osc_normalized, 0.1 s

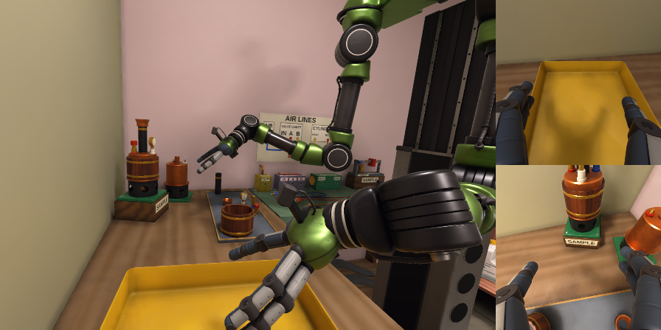R 578 -321 194, 76 -9 -64, -10 -99 2, 121, tips 0 -70 145, 12 69 146, -12 68 147. L 565 268 149, 81 -12 -58, -16 -99 -3, 126, tips 0 75 145, 12 -74 147, -12 -74 147. Base. Camera 640 551 361, -25 -95 -18, -97 25 6

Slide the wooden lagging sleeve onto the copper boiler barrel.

[-0.101, 0.104, -0.042, 0.000, 0.000, 0.000, -0.92, 0.000, 0.000, 0.000, 0.000, 0.000, 0.000, 0.000, 0.000, 0.000, 0.001, 0.002, -0.001, 0.000, 0.000, 0.000, -1.00, 0.000, 0.000, 0.000, 0.000, 0.000, 0.000, 0.000, 0.000, 0.000, 0.000, 0.000, 0.000]
